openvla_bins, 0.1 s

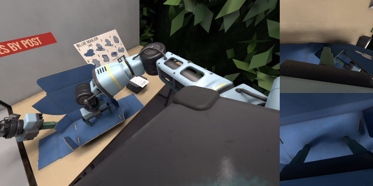R -222 144 533, -1 67 75, 79 -46 41, 110. L -413 160 472, 47 18 86, 58 -80 -15, 0. Base. Head -40 48. Camera 507, 0 -67 -74

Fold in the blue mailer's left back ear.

128 128 128 128 128 128 255 137 125 128 129 126 130 1 128 128 128 128 128
